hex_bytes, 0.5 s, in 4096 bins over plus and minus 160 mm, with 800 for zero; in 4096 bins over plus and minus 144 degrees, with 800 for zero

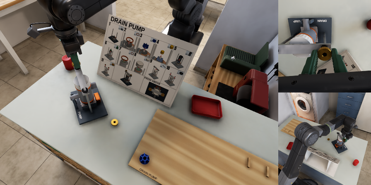R -204 436 450, 0 100 0, -49 0 87, 28. Base. Camera 646, 7 80 59, 100 -9 0

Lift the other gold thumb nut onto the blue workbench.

80A8077367FD800800D06800800800
